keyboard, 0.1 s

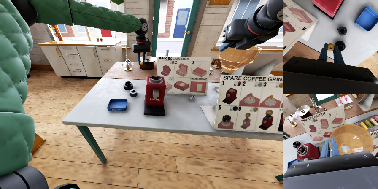R 335 79 417, 15 60 79, 98 0 -19, 7. L -2 224 684, 1 100 0, -96 1 -28, 19. Camera 478, 0 60 80, 100 0 0

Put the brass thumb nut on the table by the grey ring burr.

R> x7 L> a5 f13 w7 e4 x19
